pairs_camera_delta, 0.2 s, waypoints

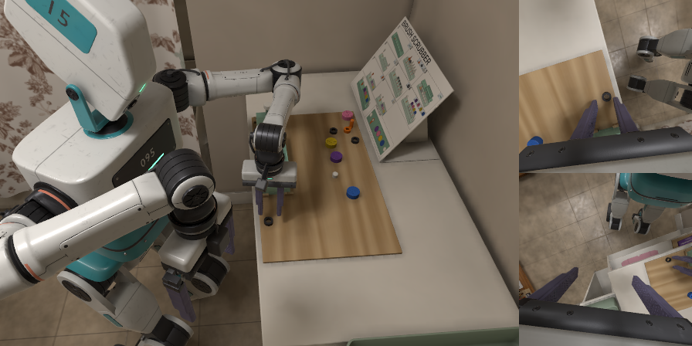R -88 183 709, 2 68 73, 42 -67 61, 128. L 28 97 1090, 2 67 74, -100 -4 7, 38. Base. Camera 926, -2 -68 -73

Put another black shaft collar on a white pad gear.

R: position x=-1 y=-1 z=+0 | L: position x=+0 y=+7 z=+3 rotation rx=-0.5 ry=+0.1 rz=+0.0 | base forward=+0 left=+0 turn_left=+0.0
